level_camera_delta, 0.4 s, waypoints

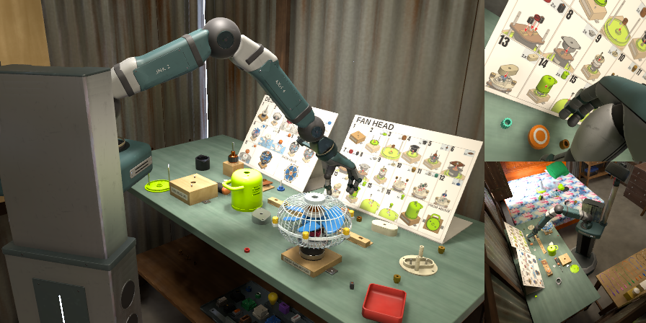R 297 529 1226, 0 100 0, 96 0 28, 52, tips 15 13 124, 21 80 126, 4 80 125. Base. Camera 615, 0 33 94, 100 0 0

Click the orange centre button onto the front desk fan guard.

R518567509500500500499t500500500i500500500m500500500 B500500500
